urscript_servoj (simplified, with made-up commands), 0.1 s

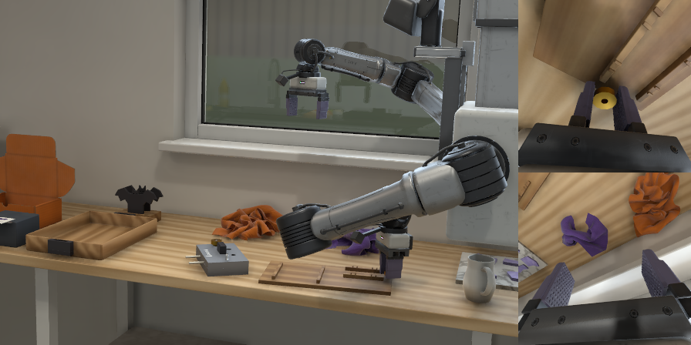R joints 124 52 -105 89 -70 102 -32, 528 -347 389, 1 0 -100, 93 -36 1, 94. L joints 65 -1 -98 121 -115 96 152, 228 -90 32, 0 1 -100, 50 -87 -1, 29. Torso joints 426. Base. Camera -8 1671 577, 31 -93 -17, -95 -32 3
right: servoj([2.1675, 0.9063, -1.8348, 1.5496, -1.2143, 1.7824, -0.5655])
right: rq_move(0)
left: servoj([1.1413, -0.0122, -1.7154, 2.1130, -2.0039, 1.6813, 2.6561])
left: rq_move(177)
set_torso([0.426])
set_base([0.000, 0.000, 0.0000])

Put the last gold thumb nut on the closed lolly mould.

left: servoj([1.1852, -0.0204, -1.6417, 2.1551, -1.9352, 1.7281, 2.6864])
left: rq_move(255)
set_base([0.000, 0.000, 0.0001])
